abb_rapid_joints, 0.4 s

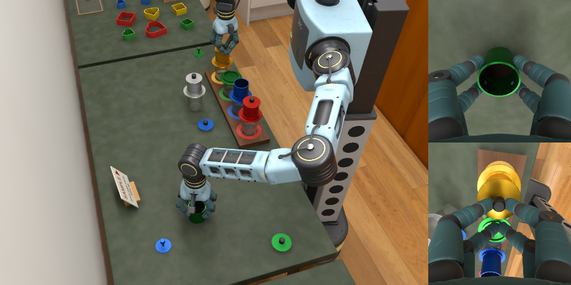R joints 97 69 -101 140 -91 86 49, 322 -206 170, 0 0 -100, -93 -37 0, 10, tips 18 -14 130, 19 13 130, -19 4 131, -19 -7 131. L joints 66 74 -86 97 -99 72 15, 440 397 44, 0 0 -100, 99 -16 0, 33, tips 19 24 130, 19 -25 131, -19 -25 131, -19 24 131. Torso joints 715. Base. Camera 424 1113 1128, -3 -67 -74, -100 5 0
T_ROB_R: MoveAbsJ [97.4,69.3,-100.5,140.2,-91.4,85.8,49.4], vmax, fine, tool0;
T_ROB_R: g_MoveTo 10.3;
T_ROB_R: Set_thumb [18.5,-13.7,130.1];
T_ROB_R: Set_index [18.6,12.8,130.2];
T_ROB_R: Set_middle [-18.6,3.7,130.7];
T_ROB_R: Set_ring [-18.6,-7.0,130.5];
T_ROB_L: MoveAbsJ [66.1,73.9,-86.0,97.4,-99.1,72.0,15.3], vmax, fine, tool0;
T_ROB_L: g_MoveTo 32.9;
T_ROB_L: Set_thumb [19.1,23.7,130.5];
T_ROB_L: Set_index [18.6,-25.4,130.9];
T_ROB_L: Set_middle [-18.6,-25.4,130.7];
T_ROB_L: Set_ring [-18.6,23.8,130.7];
Set_torso [715.1];
Set_base [0.0,0.0,0.0];

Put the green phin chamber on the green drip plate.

T_ROB_R: MoveAbsJ [97.2,69.5,-100.7,140.2,-91.7,85.6,49.1], vmax, fine, tool0;
T_ROB_R: g_MoveTo 0.0;
T_ROB_R: Set_thumb [18.5,-8.2,128.2];
T_ROB_R: Set_index [18.6,3.3,126.2];
T_ROB_R: Set_middle [-18.6,-5.8,125.7];
T_ROB_R: Set_ring [-18.6,2.1,126.0];
T_ROB_L: MoveAbsJ [67.4,73.0,-85.9,99.4,-99.5,73.7,18.3], vmax, fine, tool0;
T_ROB_L: g_MoveTo 18.0;
T_ROB_L: Set_thumb [18.7,11.5,127.0];
T_ROB_L: Set_index [18.6,-5.8,124.4];
T_ROB_L: Set_middle [-18.6,-5.5,124.3];
T_ROB_L: Set_ring [-18.6,5.9,124.4];
